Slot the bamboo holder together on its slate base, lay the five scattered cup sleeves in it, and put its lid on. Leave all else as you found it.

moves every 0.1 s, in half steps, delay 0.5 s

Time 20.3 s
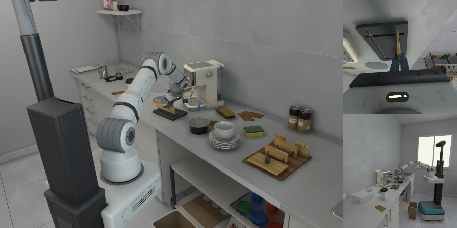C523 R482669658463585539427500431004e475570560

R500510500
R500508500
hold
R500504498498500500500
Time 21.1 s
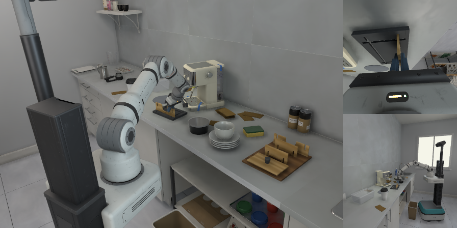C523 R482675658462584539427499432004e476575562

hold
hold
R500502498498500502516
hold
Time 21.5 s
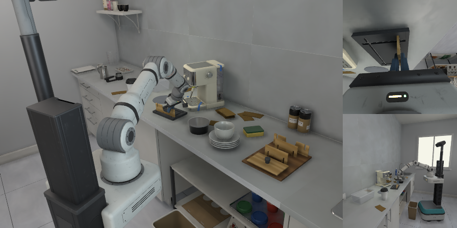C523 R482676658464585538427499432004e475575562

R500502500
hold
hold
hold
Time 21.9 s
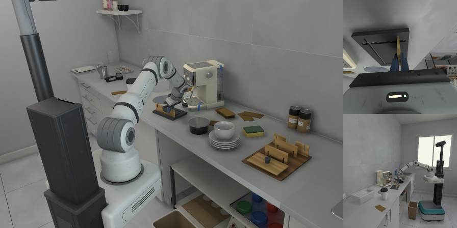C523 R482677658464585537427499432010e475575562

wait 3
R498498498
hold
R500498500
hold
R500494500
R498458498
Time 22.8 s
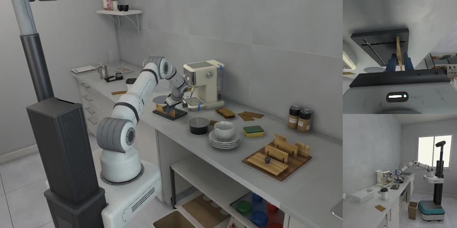C523 R482677658463585537427498432020e475576562

R501420496500502500500
R510398490498506500500
R522406483496514499500
R539440472492524498500
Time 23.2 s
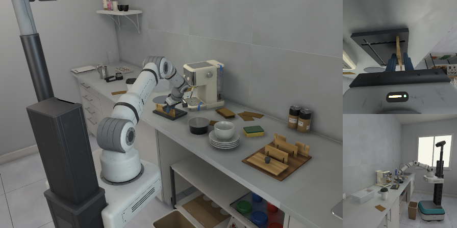C523 R482676658463585537427498432020e475575562

R554476463488534497510
R561498457488538499500
R563502457490540498500
R563502457490540498500
